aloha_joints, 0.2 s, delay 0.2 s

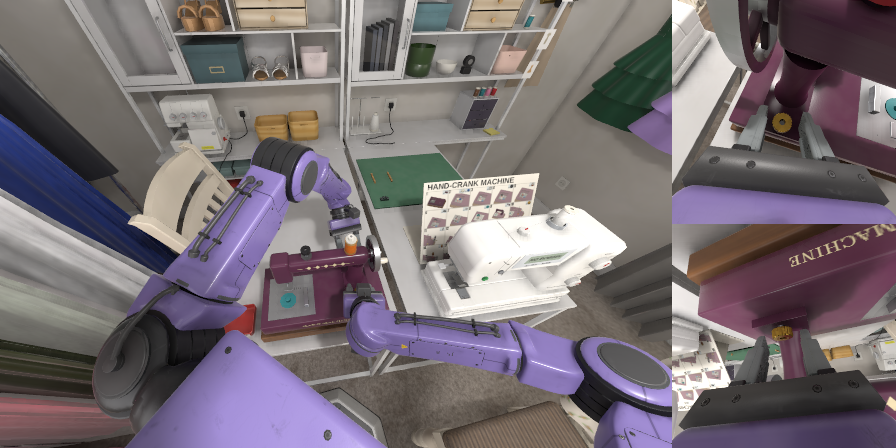R joints 78 7 73 113 -1 87 -114, 400 137 129, 62 37 -69, -51 86 0, 45. L joints 113 6 -6 71 61 -97 54, 492 215 127, -46 -54 -71, -76 65 0, 45. Torso joints 765. Base. Camera 118 41 720, 58 35 -74, 52 -85 0
[1.970, 0.104, -0.110, 1.242, 1.061, -1.695, 0.936, 0.48, 1.368, 0.131, 1.270, 1.976, -0.024, 1.521, -1.997, 0.48, 0.765, 0.000, 0.000, 0.000]

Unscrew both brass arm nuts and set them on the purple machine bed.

[1.800, -0.088, -0.040, 0.898, 0.801, -2.082, 0.732, 0.40, 1.398, -0.331, 1.238, 1.511, -0.055, 2.279, -1.728, 0.39, 0.764, 0.000, 0.000, 0.000]
